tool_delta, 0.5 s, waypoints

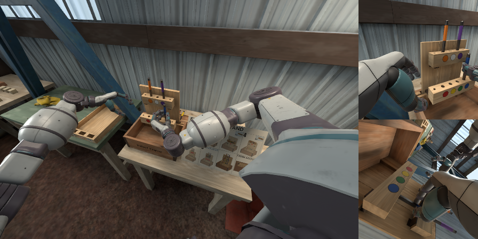R -88 481 545, 21 1 98, -98 3 21, 8, tips 22 43 153, 29 72 155, 6 72 155. L -337 476 601, 63 77 5, -37 36 -86, 69, tips 21 -13 153, 30 -102 154, 6 -103 154. Base. Head -32 44. Camera 735, 0 69 72, 100 0 0

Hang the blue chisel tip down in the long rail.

R506500499500501500492t500507498i500495498m500497499 L500500500500500500501t500500500i500500500m500499500 B500500500
